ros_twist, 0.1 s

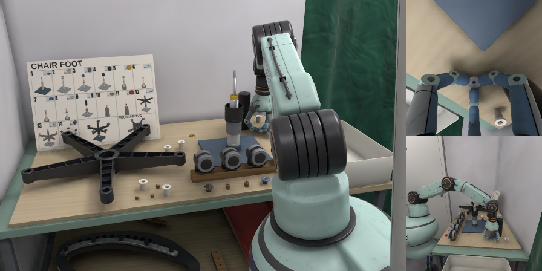R -222 -650 17, 0 0 -100, 23 -97 0, 18, tips 0 -18 132, 15 8 132, -15 8 132. Base. Camera 294 576 581, -21 -89 -40, -97 24 -2

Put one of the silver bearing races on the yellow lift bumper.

twist: {linear: {x: 0.035, y: 0.055, z: 0.175}, angular: {x: -0.08, y: -0.09, z: 0.09}}
gripper: {position: 0.003}
thumb: {thumb_x: 0.000, thumb_y: 0.000, thumb_z: 0.000}
index: {index_x: 0.000, index_y: 0.000, index_z: 0.000}
middle: {middle_x: 0.000, middle_y: 0.000, middle_z: 0.000}
cmd_vel: {linear: {x: 0.000, y: 0.000}, angular: {z: 0.00}}
